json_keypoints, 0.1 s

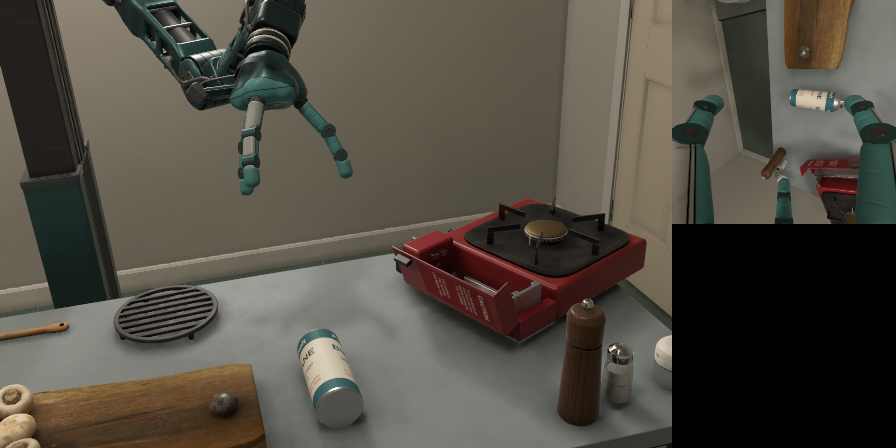R 266 -642 1196, -1 -43 -90, 50 78 -38, 148, tips 0 -84 153, 73 42 153, -73 42 153. Camera 163 -1540 1547, 17 89 -43, 97 -22 -7
{"arm": {"points": [266.3, -590.3, 1303.9, 223.5, -707.5, 1227.1, 307.8, -576.8, 1164.1], "thumb": [0.0, -84.2, 152.5], "index": [72.7, 42.0, 152.6], "middle": [-72.7, 42.0, 152.6]}}

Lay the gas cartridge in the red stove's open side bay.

{"arm": {"points": [266.3, -590.6, 1282.7, 223.5, -707.7, 1205.9, 307.9, -577.0, 1143.0], "thumb": [0.0, -84.1, 152.6]}}
